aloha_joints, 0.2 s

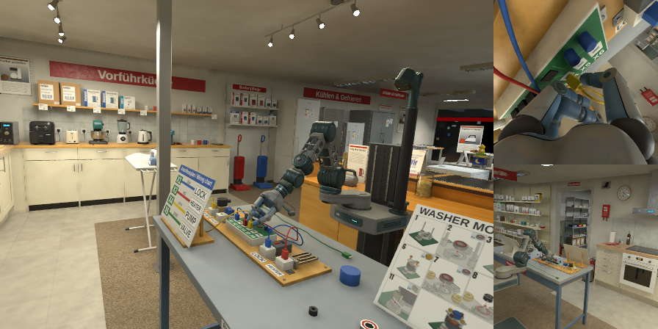R joints 15 -34 22 121 12 -13 13, 743 62 76, 78 4 -63, 63 3 78, 0, tips 0 21 129, 23 0 157, 0 -19 96, -18 0 157. Torso joints 554. Base. Camera 1295 1003 467, -47 -87 -15, -88 47 5
[0.260, -0.590, 0.386, 2.108, 0.217, -0.221, 0.231, 0.00, 0.000, 0.021, 0.129, 0.023, 0.000, 0.157, 0.000, -0.019, 0.096, -0.018, 0.000, 0.157, 0.554, 0.000, 0.000, 0.000]

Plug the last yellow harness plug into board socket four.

[0.261, -0.590, 0.388, 2.107, 0.215, -0.221, 0.229, 0.00, 0.000, 0.028, 0.121, 0.020, 0.000, 0.157, 0.000, -0.023, 0.098, -0.020, 0.000, 0.157, 0.554, 0.000, 0.000, -0.001]
